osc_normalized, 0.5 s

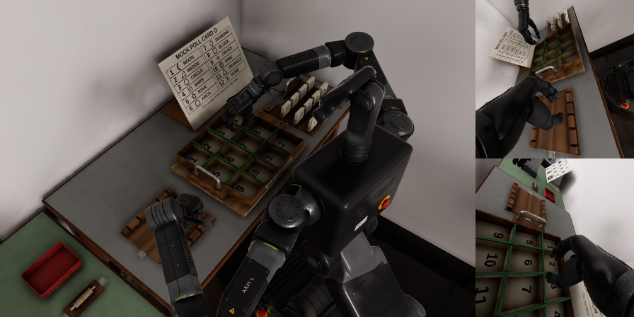R 467 -9 161, 7 7 -100, 25 96 8, 31, tips 14 24 124, 24 70 126, 6 70 125, -10 40 66, -21 39 60. L 256 348 165, 0 0 -100, -54 84 0, 30, tips 15 -25 124, 24 -70 125, 7 -69 125, -10 -41 66, -22 -39 60. Base. Camera -261 634 1150, 48 -42 -77, -66 -75 1

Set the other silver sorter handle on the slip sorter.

[0.214, -0.724, 0.000, 0.081, -0.050, -0.445, 0.34, 0.000, 0.000, 0.000, 0.000, 0.000, 0.000, 0.000, 0.000, 0.000, 0.000, 0.000, 0.000, 0.000, 0.000, 0.000, -0.001, 0.002, 0.000, 0.000, 0.000, 0.000, 0.37, 0.000, 0.000, 0.000, 0.000, 0.000, 0.000, 0.000, 0.000, 0.000, 0.000, 0.000, 0.000, 0.000, 0.000, 0.000, 0.000, 0.000, 0.000]
